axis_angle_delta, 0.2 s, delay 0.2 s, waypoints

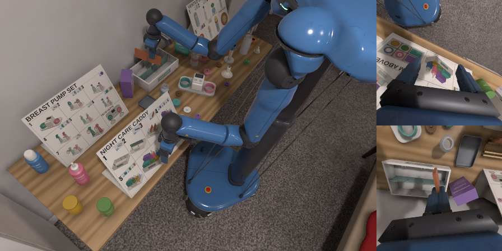R 541 -258 236, 6 0 -100, 21 98 1, 5. L 374 260 183, 0 0 -100, 25 97 0, 84. Base. Camera 340 743 1131, -3 -55 -83, -99 -10 10

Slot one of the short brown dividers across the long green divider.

right position: 0.4 -6.2 -3.0; rotation: 0.04 0.17 -0.99 14.7; gripper: 0.0
left position: 0.1 0.0 0.0; rotation: 0.29 -0.36 0.89 0.8
base: 0.0 0.0 0.0
